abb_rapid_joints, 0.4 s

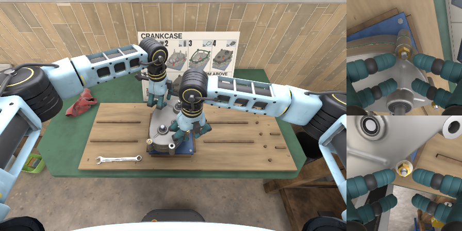R joints 72 29 -84 108 -102 95 -29, 385 -55 110, -8 -3 -100, 31 -95 0, 17, tips 19 -17 109, 19 16 109, -19 17 109, -19 -17 109. L joints 82 17 -92 72 -92 81 32, 532 41 112, -3 -8 -100, 93 -38 0, 17, tips 19 17 109, 19 -17 109, -19 -16 109, -19 17 109. Torso joints 786. Base. Head 0 55. Camera 127 0 605, 57 0 -82, 0 -100 0
T_ROB_R: MoveAbsJ [71.6,28.5,-84.0,108.5,-102.4,94.7,-29.1], vmax, fine, tool0;
T_ROB_R: g_MoveTo 17.4;
T_ROB_R: Set_thumb [18.5,-17.1,109.0];
T_ROB_R: Set_index [18.6,16.5,109.2];
T_ROB_R: Set_middle [-18.6,17.0,109.1];
T_ROB_R: Set_ring [-18.6,-16.8,108.8];
T_ROB_L: MoveAbsJ [82.3,17.1,-91.7,71.7,-92.1,81.1,32.3], vmax, fine, tool0;
T_ROB_L: g_MoveTo 17.3;
T_ROB_L: Set_thumb [18.6,16.7,108.8];
T_ROB_L: Set_index [18.6,-16.7,109.0];
T_ROB_L: Set_middle [-18.6,-16.5,108.9];
T_ROB_L: Set_ring [-18.6,17.0,109.0];
Set_torso [786.4];
Set_base [0.0,0.0,0.0];
Set_head [0.0,55.1];

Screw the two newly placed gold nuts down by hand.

T_ROB_R: MoveAbsJ [76.5,28.9,-89.0,108.4,-103.1,93.4,-89.2], vmax, fine, tool0;
T_ROB_R: g_MoveTo 17.2;
T_ROB_R: Set_thumb [18.5,-17.2,109.3];
T_ROB_R: Set_index [18.6,16.4,109.3];
T_ROB_R: Set_middle [-18.6,16.8,109.3];
T_ROB_R: Set_ring [-18.6,-16.2,108.8];
T_ROB_L: MoveAbsJ [82.2,17.0,-91.4,71.1,-96.5,78.9,92.9], vmax, fine, tool0;
T_ROB_L: g_MoveTo 17.4;
T_ROB_L: Set_thumb [18.6,16.7,108.9];
T_ROB_L: Set_index [18.6,-17.3,108.8];
T_ROB_L: Set_middle [-18.6,-16.7,109.0];
T_ROB_L: Set_ring [-18.6,17.0,108.9];
Set_base [0.0,-0.1,0.0];
Set_head [0.1,55.1];
